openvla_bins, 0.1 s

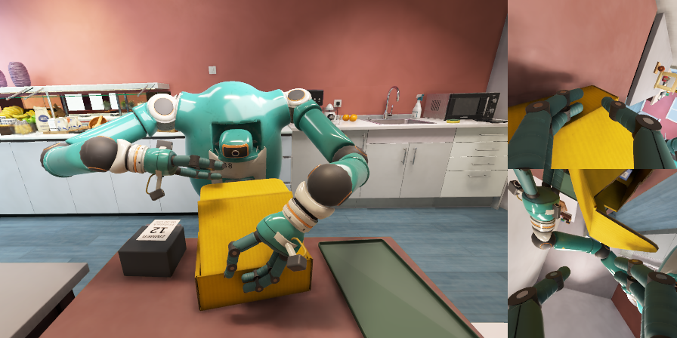R -84 0 509, 97 13 19, -21 16 96, 64, tips 0 -41 146, 12 39 147, -12 40 146. L -25 200 424, -65 74 17, -74 -57 -36, 26, tips 0 22 146, 12 -21 147, -12 -21 147. Base. Camera 1212, -3 -95 -31

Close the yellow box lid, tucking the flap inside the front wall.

128 129 128 129 128 128 129 128 128 128 128 128 128 128 128 128 128 128 128 128 128 128 52 128 128 128 128 128 128 128 128 128 128 128 128
